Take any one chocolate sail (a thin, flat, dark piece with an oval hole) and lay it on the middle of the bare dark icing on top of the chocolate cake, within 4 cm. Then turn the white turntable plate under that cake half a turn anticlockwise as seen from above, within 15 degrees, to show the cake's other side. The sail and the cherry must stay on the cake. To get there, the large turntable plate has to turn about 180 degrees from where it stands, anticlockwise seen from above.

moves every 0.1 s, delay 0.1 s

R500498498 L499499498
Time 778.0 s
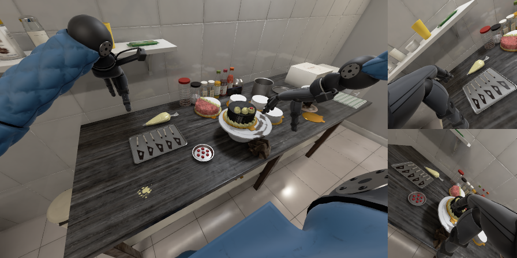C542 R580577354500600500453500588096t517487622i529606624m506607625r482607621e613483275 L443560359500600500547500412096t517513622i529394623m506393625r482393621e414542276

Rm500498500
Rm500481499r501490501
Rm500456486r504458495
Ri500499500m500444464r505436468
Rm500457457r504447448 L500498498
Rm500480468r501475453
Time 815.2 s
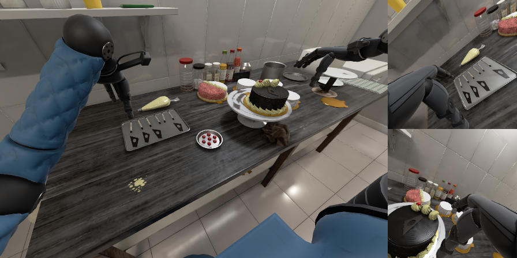C542 R615552396475593527492470595096t517487622i529605624m506607624r482607621e635537287 L449560349500600499547499412096t517513622i529394623m506393625r482393621e424558275

done
